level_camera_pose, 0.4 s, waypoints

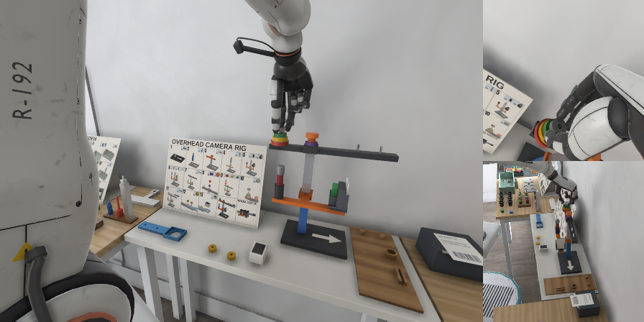R 122 101 662, 0 100 1, 37 -1 93, 21, tips 31 44 176, 26 91 178, 2 80 177, -14 59 88, -31 57 80. Camera 481, 0 31 95, 100 -1 0
R531525416500600501537499593021t500500500i500500500m500500500r500500500l500500500

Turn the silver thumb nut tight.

R530525416501600501539499592031t486495500i514496500m508513500
